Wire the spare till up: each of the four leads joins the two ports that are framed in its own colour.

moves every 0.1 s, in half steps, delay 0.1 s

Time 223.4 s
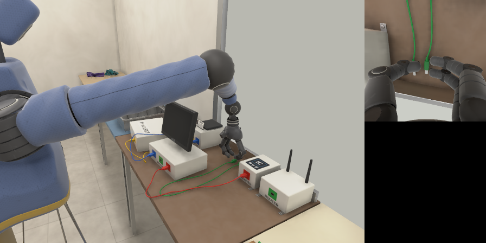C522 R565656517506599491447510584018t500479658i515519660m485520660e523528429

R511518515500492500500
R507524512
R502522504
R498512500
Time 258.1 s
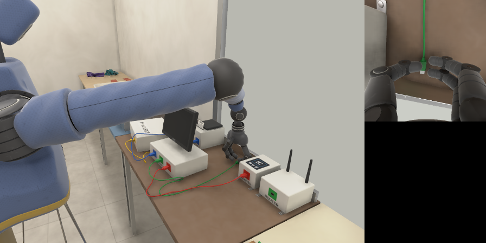C522 R570660516505600505433500574012t500482659i515516660m485516660e527533417

R496498496500492500500
R496498494496486504500
R498498494494482506500
R500498496492482506500
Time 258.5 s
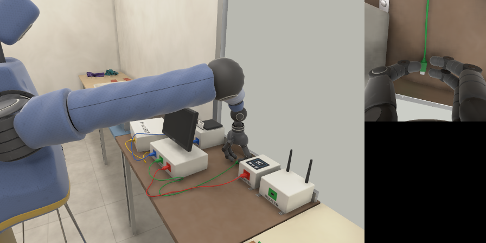C522 R570660515505600505429500570017t500480659i515519660m485519660e527532417

R502504498494486504500
R500510500496490504500
R498514500498494502500
R496514502
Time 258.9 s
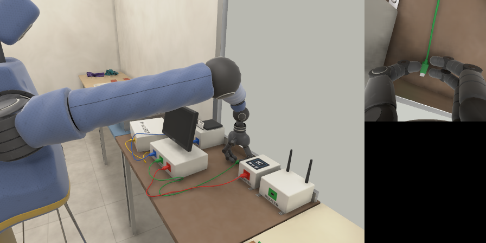C522 R571661515500600501422500562017t500480659i515519660m485519660e526533422

hold
R498502500
R498498500t500505500i500496500m500496500
Rt500506500i500495500m500495500
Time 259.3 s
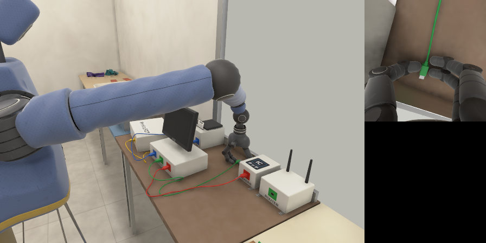C522 R570664515500600500421500561017t500480659i515519660m485519660e526534422

Ri500495500
Rt500501499i500499499m500499499
Rt500505497i500496498m500496498
Rt500508495i500493496m500493496
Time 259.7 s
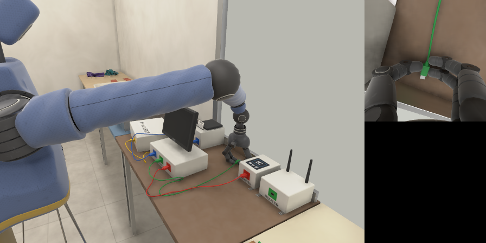C522 R570664515500600500421500561011t500484659i515516660m485517660e526534422

Rt500509495m500492496
Ri500493497
Rt500505498i500495498m500495498
hold
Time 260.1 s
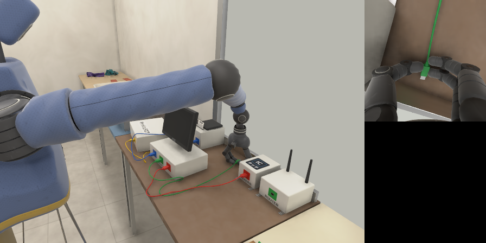C522 R570664515500600500421500561008t500485658i515515660m485516660e526534422

hold
R496472500e496486508
R492442498498498500500
R483414487500494500500t500506497m500494498
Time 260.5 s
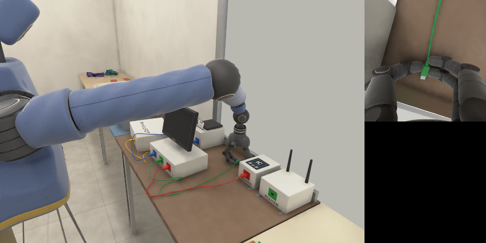C522 R570662515500600500421500561009t500485658i515515660m485516660e526533422

R476404469500492500500
R477406437502496500500m500494497
R479420411502502502500i500494497m500493496e501450402
R486442387502506502500t500508496i500493497e502464384
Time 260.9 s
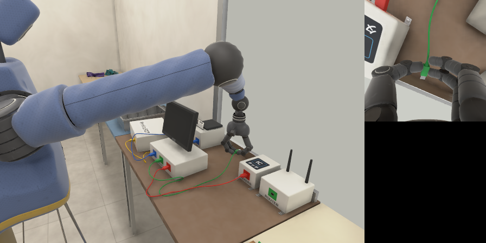C522 R567644508501600501418500558009t500485658i515515660m485516660e525520411

R492464377502510502500m500492497e502482380
R499484372502512504500e503500374
R501498370502514504500e499508376
R505510370502514502500e494516380
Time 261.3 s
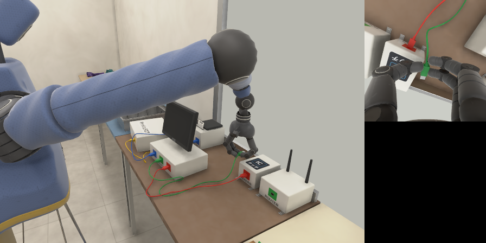C522 R565636483500600503422498563008t500485658i515515660m485516660e525514383

R509518370502516500500t500507496m500493496e490522381
R513528372500516502500t500505497i500495497m500494497
R519536377500516502500
R528546387502516500500e491562405
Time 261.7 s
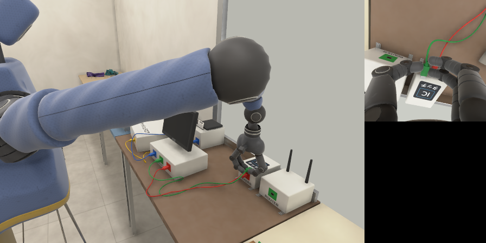C522 R567640455500600505430496571008t500485658i515515660m485516660e523518357

R533554400500516500500t500506497i500495498e494570422
R533552436500510500500e502554466
R531542476500506500500
R518520501
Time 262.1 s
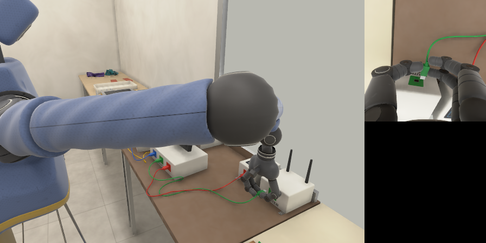C522 R575651434500600506438495578009t500485658i515515660m485516660e521529341

R504504502498500498500
hold
hold
hold
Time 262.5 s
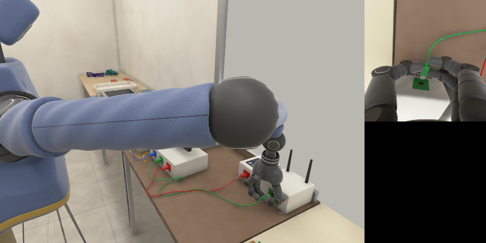C522 R577654434500600506438495579009t500485658i515515660m485516660e522531342

R498498502
hold
hold
hold
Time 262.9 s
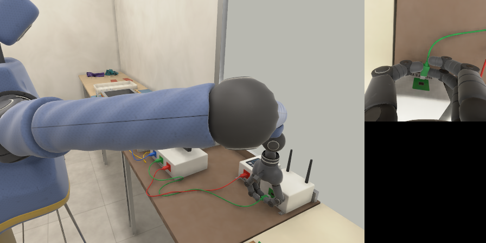C522 R577654434500600506438496579009t500485658i515515660m485516660e522531342

hold
hold
R498494502
hold
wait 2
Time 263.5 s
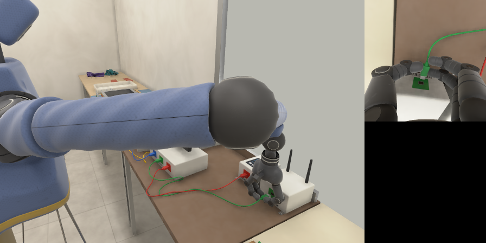C522 R577654434500600506438496579009t500485658i515515660m485516660e522531342

R504496504498500498500
R512496509496502498500
R511496511496502498500
R510496509
R506496504
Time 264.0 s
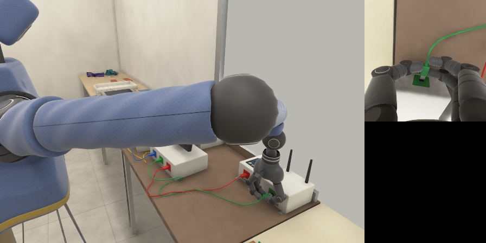C522 R579654436501600504439498579009t500485658i515515660m485516660e523530346

R504496502
R504498504
R504498504
R504498504
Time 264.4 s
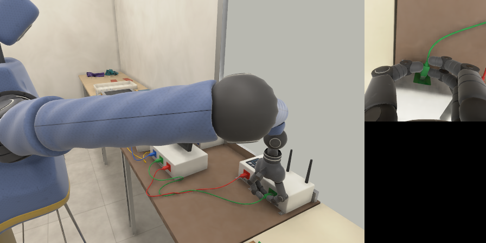C522 R581654436501600504439498579009t500485658i515515660m485516660e523531347

R502496504
Rt500507497i500494497m500493497
R502496502t500508496i500493497
Rm500492496
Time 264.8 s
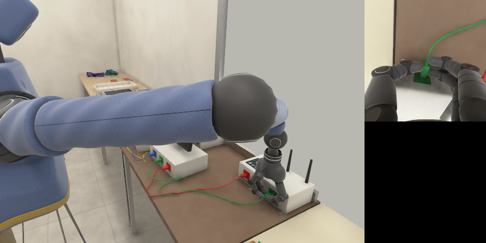C522 R581654437501600504439498579009t500485658i515515660m485516660e524531348

hold
hold
R500494504500506500500t500515491i500487493m500487493
R502494504500512500500t500522485i500481489m500480489
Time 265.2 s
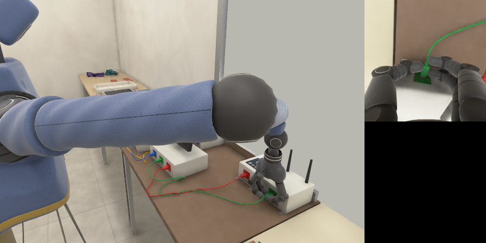C522 R582654437502600504439498579008t500485658i515515660m485516660e524531348

R504494504t500524483i500479488m500478487
R506494506i500479488
R510492507
R510492507t500524483
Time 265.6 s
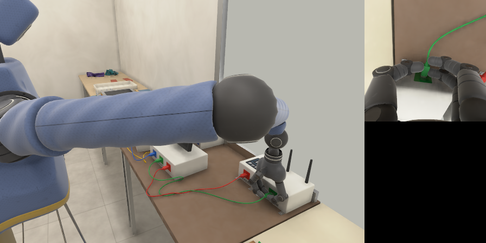C522 R582654437501600504443498582006t500486658i515514659m485515660e524531348

R512492509500502498500
R515492511
R517492511
R517492511
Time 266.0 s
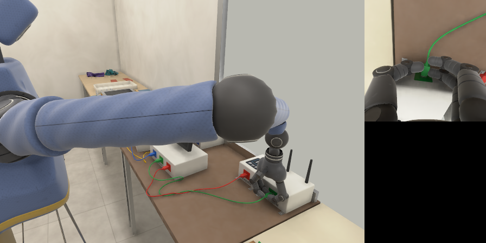C522 R583654438502600504444498583006t500486658i515514659m485516660e524532349

hold
hold
hold
hold
hold
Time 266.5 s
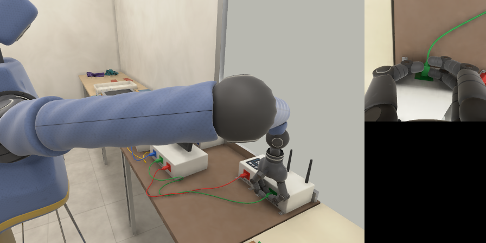C522 R584654438502600504443498582006t500486658i515514659m485516660e524532350

R502492504e501494510
R496494500
R494494500
R492494500
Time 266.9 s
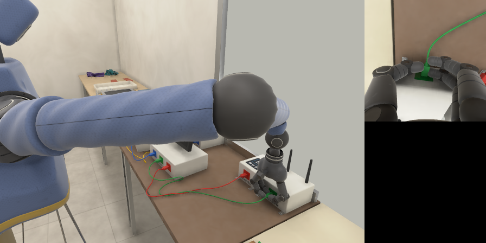C522 R584654438502600504443498582006t500486658i515514659m485516660e524531349

hold
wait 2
R494494500
hold
hold
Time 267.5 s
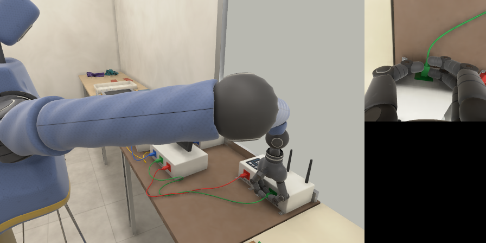C522 R584654438502600504444498583006t500486658i515514659m485516660e524531349

Rt500521484i500482489m500480488
Rt500510492i500492495m500490494
Rt500496499i500503500m500501499
Rt500491501i500508501m500506500
Rt500491501i500509501m500507500
Ri500506501
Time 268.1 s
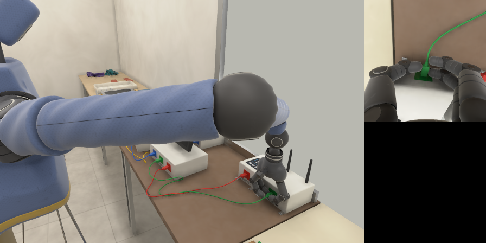C522 R583654438502600504444498583017t500480658i515518660m485519660e524530349

Rt500498500i500502500m500502500
Rt500501500
Rm500499500
hold
hold
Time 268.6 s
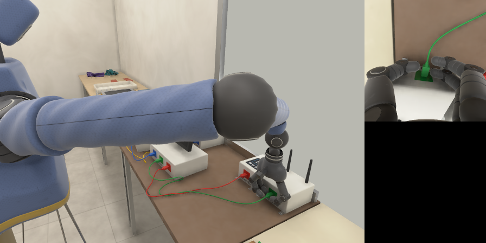C522 R583654437502600504444498583023t500477659i515522660m485522660e524530349

R494476500t500501499i500499499
R488456495t500504498i500496499m500497499
R475448489t500502499i500498499m500499499
R457450482t500502499i500498499m500498499
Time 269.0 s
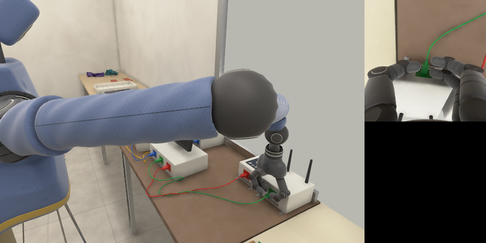C522 R582649437502600504444498583019t500479658i515520659m485520659e523529347

R434448468t500496503i500504503m500503503e477482447
R414442457t500487507i500513507m500513507e468480430
R400438451t500480509i500520509m500519509e462486420
R400438451t500483507m500516507e460494420
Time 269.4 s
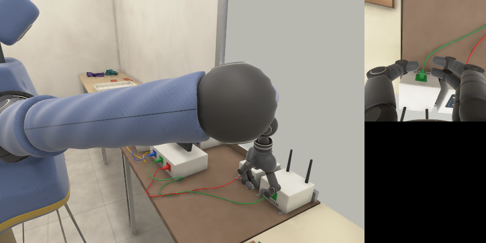C522 R567638429503600504444498583034t500472662i515527664m485527664e517524335

R416450459e467498438
R439466471i500504501m500504501e478500461
R467482486t500499500
R488492497
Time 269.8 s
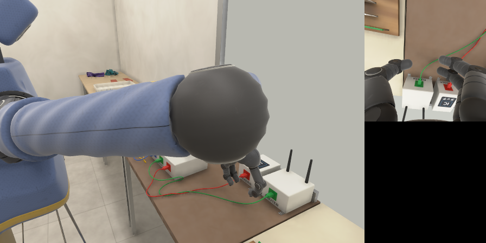C522 R552629421503600504444499583059t500458668i515540669m485540669e510523320

hold
hold
hold
hold
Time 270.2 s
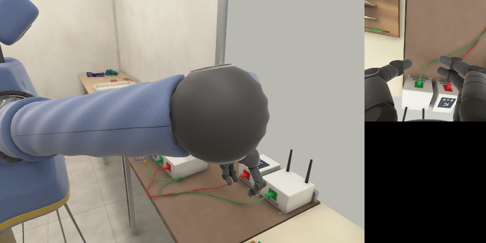C522 R551629421502600504444498583060t500458667i515540669m485541669e509523320

hold
hold
hold
hold
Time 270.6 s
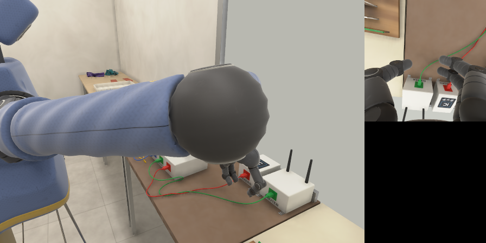C522 R551628421502600504444498583060t500458667i515540669m485541669e509523320

hold
hold
hold
hold
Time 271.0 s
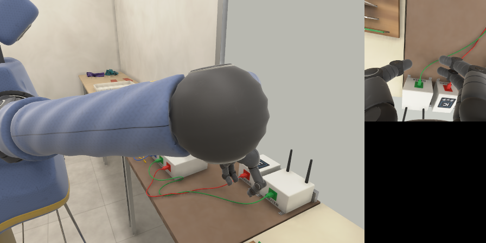C522 R551628421502600504444498583060t500458667i515540669m485541669e509523320

done
